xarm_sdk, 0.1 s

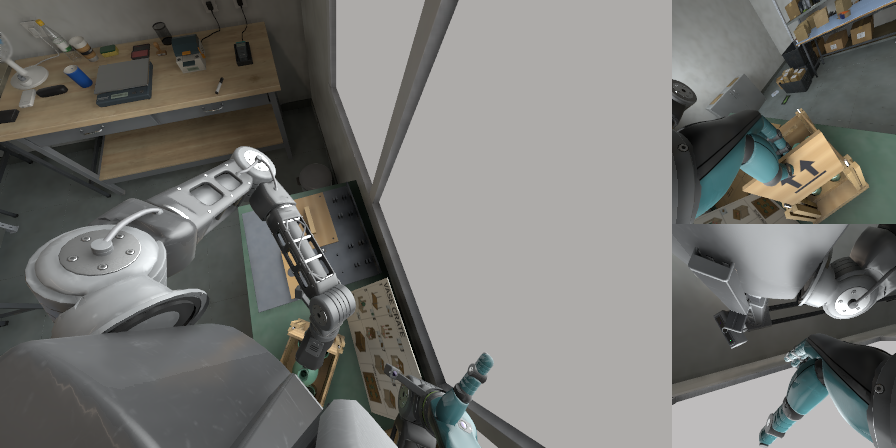R 255 -161 706, 67 20 72, -68 -23 70, 96, tips 15 -12 123, 21 106 124, 4 106 125, -13 107 122. L 95 28 332, -1 0 -100, 94 35 -1, 1, tips 15 -37 124, 23 -54 125, 7 -52 124, -10 -43 56. Base. Head 45 69. Camera 200 39 1013, 26 26 -93, 71 -71 0
right.set_servo_cartesian([254.7, -161.3, 706.4, 44.2, -1.0, 108.0])
right.set_gripper_position(850)
right.move_thumb(14.9, -12.1, 123.0)
right.move_index(21.1, 105.7, 124.2)
right.move_middle(3.9, 106.4, 125.3)
right.move_ring(-12.5, 106.8, 121.6)
left.set_servo_cartesian([94.9, 27.9, 332.1, -179.2, 0.0, 110.2])
left.set_gripper_position(9)
left.move_thumb(15.2, -37.0, 123.7)
left.move_index(23.4, -53.9, 124.8)
left.move_middle(7.2, -52.2, 124.3)
left.move_ring(-9.9, -43.0, 55.7)
base.move(0.0, 0.0, 0.0)
head.move(44.9, 68.8)

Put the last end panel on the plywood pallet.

right.move_thumb(14.9, -12.0, 123.1)
right.move_index(21.1, 105.6, 124.2)
right.move_middle(3.9, 106.3, 125.3)
right.move_ring(-12.6, 106.7, 121.6)
left.set_servo_cartesian([94.9, 27.8, 316.6, -179.2, 0.0, 110.2])
left.set_gripper_position(0)
left.move_thumb(14.3, -53.1, 117.6)
left.move_index(22.4, -48.9, 122.8)
left.move_middle(5.5, -42.4, 118.6)
left.move_ring(-9.9, -43.1, 55.7)
head.move(44.8, 68.7)
